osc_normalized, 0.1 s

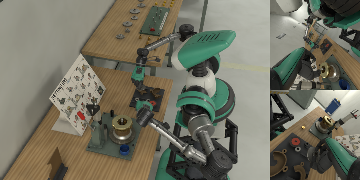R 411 -148 100, -1 -1 -100, -1 100 -1, 10, tips 18 29 107, 18 64 108, 6 45 63, -10 43 56, -22 42 51. L 301 262 293, 35 -22 -91, 6 97 -21, 22, tips 15 -21 124, 15 -72 125, 6 -43 74, -10 -40 66, -21 -39 60. Base. Camera 87 1183 1321, 19 -71 -67, -96 -27 1

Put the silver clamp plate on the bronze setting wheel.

[0.005, 0.143, 0.047, 0.000, 0.000, 0.000, 1.00, 0.000, 0.000, 0.000, 0.000, 0.000, 0.000, 0.000, 0.000, 0.000, 0.000, 0.000, 0.000, 0.000, 0.000, 0.000, -0.003, 0.001, -0.001, 0.000, 0.000, 0.000, 0.55, 0.000, 0.000, 0.000, 0.000, 0.000, 0.000, 0.000, 0.000, 0.000, 0.000, 0.000, 0.000, 0.000, 0.000, 0.000, 0.000, 0.000, 0.000]
